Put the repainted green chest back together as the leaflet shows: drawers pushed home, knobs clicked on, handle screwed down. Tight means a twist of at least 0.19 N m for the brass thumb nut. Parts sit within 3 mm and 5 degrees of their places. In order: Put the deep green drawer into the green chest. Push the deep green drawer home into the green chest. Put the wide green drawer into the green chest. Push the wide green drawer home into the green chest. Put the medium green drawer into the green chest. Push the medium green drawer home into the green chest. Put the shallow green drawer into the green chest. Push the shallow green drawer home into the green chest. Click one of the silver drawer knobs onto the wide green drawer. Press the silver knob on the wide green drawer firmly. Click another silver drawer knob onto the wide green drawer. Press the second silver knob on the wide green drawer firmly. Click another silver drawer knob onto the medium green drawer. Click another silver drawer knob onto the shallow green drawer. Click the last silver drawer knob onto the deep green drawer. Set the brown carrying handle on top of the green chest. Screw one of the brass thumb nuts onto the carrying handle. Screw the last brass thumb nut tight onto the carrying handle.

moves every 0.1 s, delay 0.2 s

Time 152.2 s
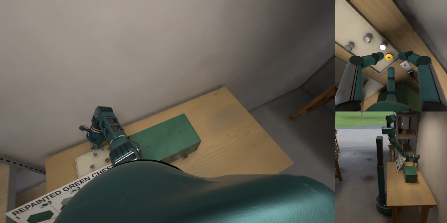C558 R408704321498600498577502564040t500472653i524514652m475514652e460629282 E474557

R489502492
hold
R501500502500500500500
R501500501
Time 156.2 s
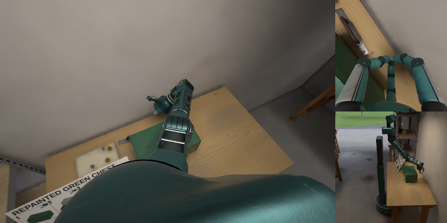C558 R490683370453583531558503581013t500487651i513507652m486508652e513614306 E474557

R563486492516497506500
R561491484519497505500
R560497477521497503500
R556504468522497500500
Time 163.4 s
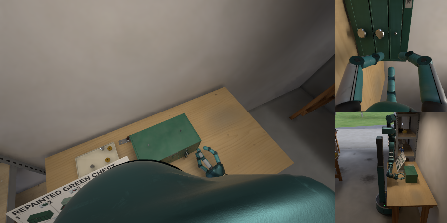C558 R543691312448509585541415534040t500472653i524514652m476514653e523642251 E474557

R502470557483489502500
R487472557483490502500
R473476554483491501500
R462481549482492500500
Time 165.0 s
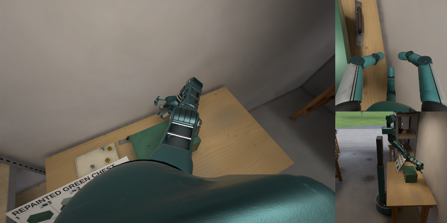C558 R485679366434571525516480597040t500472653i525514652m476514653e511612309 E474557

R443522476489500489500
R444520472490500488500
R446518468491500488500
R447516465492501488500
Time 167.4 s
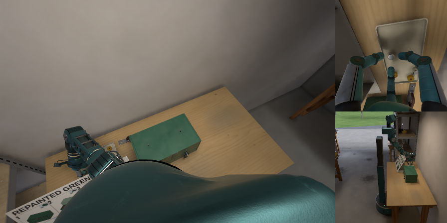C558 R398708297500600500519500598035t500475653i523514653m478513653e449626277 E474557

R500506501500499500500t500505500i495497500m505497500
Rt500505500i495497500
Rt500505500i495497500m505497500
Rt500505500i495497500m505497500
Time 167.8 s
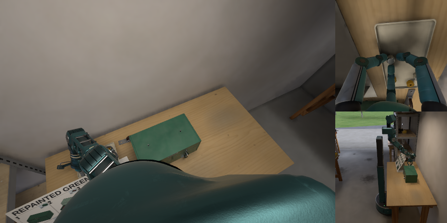C558 R398712297500600500514500599023t500482653i519511653m483510653e446623278 E474557

Rt500501499i498499499m502499499
Rt500511494i485492491m515492491
Rt500521487i473484481m527484480
Rt500528481i465480471m534480470
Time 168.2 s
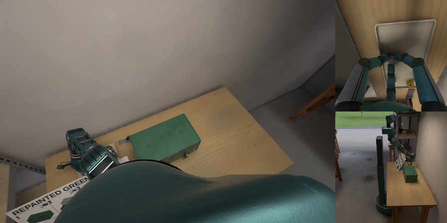C558 R398712297500600500514500599017t500485653i516509653m486508653e446623279 E474557

R500498499t500527482i466480472m533481472
R501487500499501500500
R504475502496503500500t500526483
R512472507489510500500
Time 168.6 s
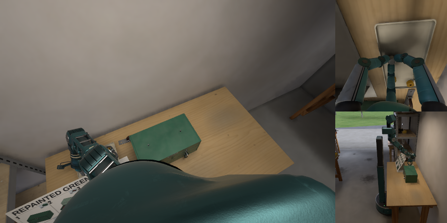C558 R398712297500600500514500599013t500487651i514508652m487507652e448624277 E474557

R520475513482517500500
R523477516479521501500
R523478516480522502500
R524479513481522502500
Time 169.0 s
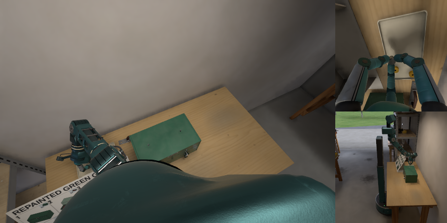C558 R403702299499599486528514595013t500487651i514508652m488507652e453626281 E474557

R525479511481523503500
R527479509481524504500
R529479508482524504500
R532480506482523505500
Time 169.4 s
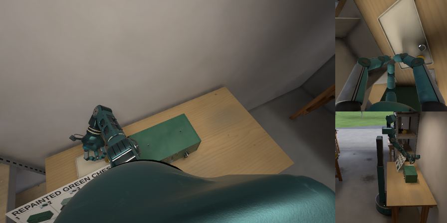C558 R412692304486591461555540574013t500487651i514508652m488507652e464628286 E474557

R534480504482524506500
R536480500483524506500
R538479497483524506500
R540479493484524506500
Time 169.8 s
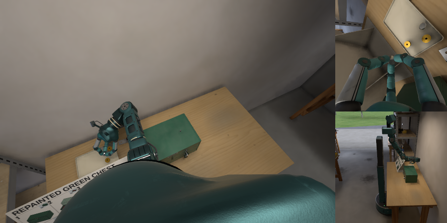C558 R425683307464577447571560538013t500487651i514508652m487507652e479635283 E474557

R542480492485525507500
R542482490486526507500
R542484490486526507500
R541486489487526506500
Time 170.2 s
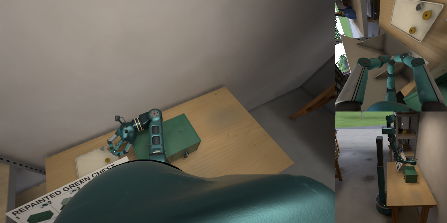C558 R441673305438560449571571497013t500487651i514508652m487507652e493643268 E474557

R541489489487526506500
R540492489487526507500
R540494489486526507500
R539496490486526507500
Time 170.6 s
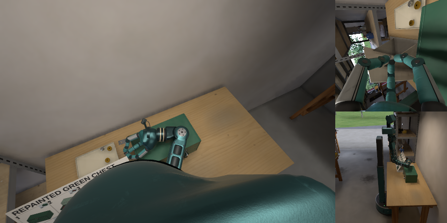C558 R460666301414543471552572454013t500487651i514508652m488507652e496647246 E474557

R537499491486525508500
R536502491486524510500
R535505492486524510500
R534508493486524511500
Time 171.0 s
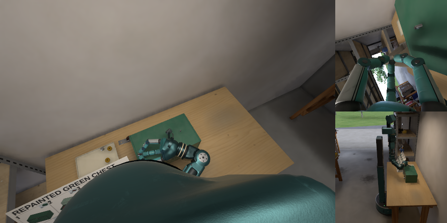C558 R474664298405530495525566429013t500487651i514508652m488507652e492647239 E474557

R534510494486523512500
R534512496486523513500
R534514497486522513500
R533517498485522514500
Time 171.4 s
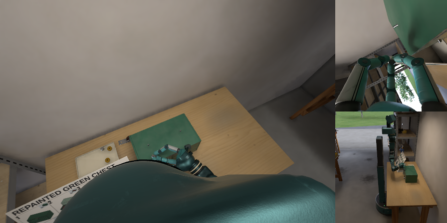C558 R491666295405514528482549415013t500487651i514508652m488507652e486647238 E474557

R533519500486522515500
R533521502486521516500
R533523502486521516500
R532524503486521516500
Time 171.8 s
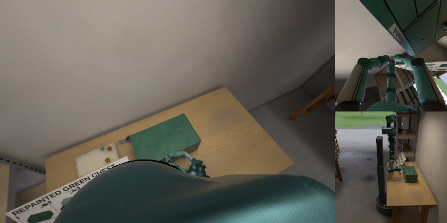C558 R504672295415503553450528418013t500487651i514508652m488507652e485647240 E474557

R531525505486521516500
R530525507486521516500
R527523508487521515500
R518518510490517511500
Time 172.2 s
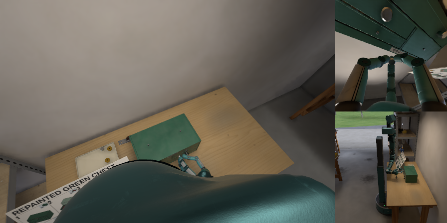C558 R518681298435497576424497435013t500487651i514508652m488507652e486647241 E474557

R509512512494511507500
R503505508497505503500
R500502503
R500500500499501500500
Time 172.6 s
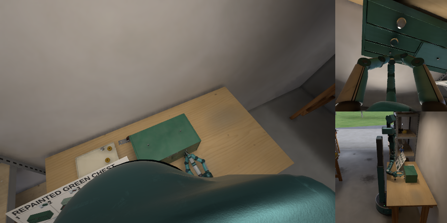C558 R527689302455499589413476456013t500487651i514508652m488507652e484647241 E474557

hold
hold
hold
R499500504500497500500t500525484i466480471m533482473
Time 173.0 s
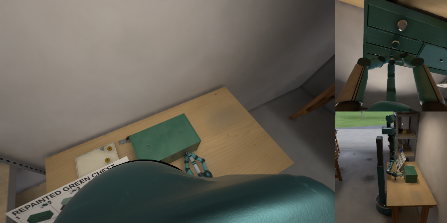C558 R527689303457500590413474458013t500487651i514508652m488507652e483647241 E474557

R498500508500495500500
R498500509
R497501507
R497501506
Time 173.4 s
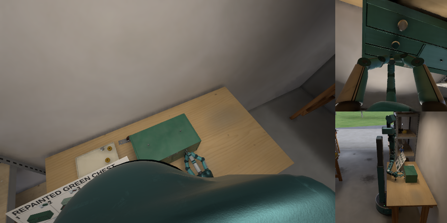C558 R527689305453500588415474455013t500487651i514508652m487507652e485647240 E474557

R497500505
R497499504
R498499503
hold
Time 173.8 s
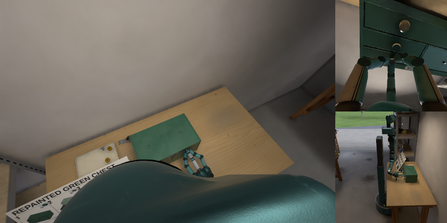C558 R526689307453500588415474455013t500487651i514508652m488507651e484647240 E474557

hold
R500500501
R501500498
R502500496
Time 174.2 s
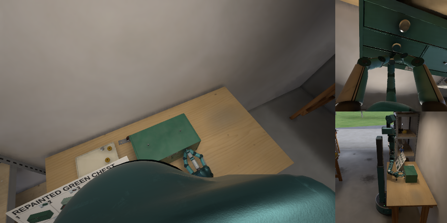C558 R525689308453500588415474455013t500487651i514508652m488507652e484647240 E474557

R503499494
R502499495
R501500497
R500500499
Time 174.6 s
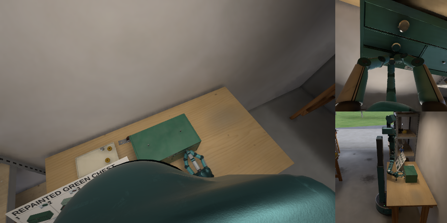C558 R526689305453500588415474455013t500487651i514508652m488507652e484647240 E474557

hold
hold
hold
hold
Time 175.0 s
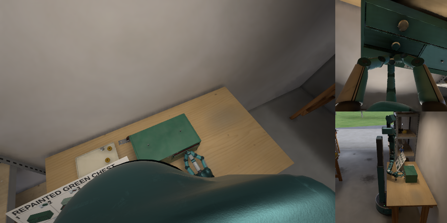C558 R526689305453500588415474455013t500487651i514508652m488507652e485647240 E474557

hold
R500499499
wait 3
R499500503
R497500506
R496500507
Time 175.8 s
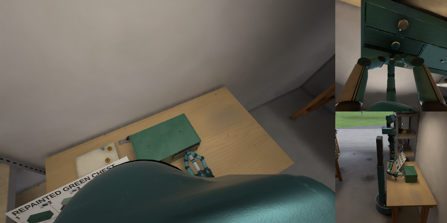C558 R526689305453500588415474455013t500487651i514508652m487507652e484647240 E474557

R497499505
R499499503
Ri466480471m533482473
Ri466480471m533482473
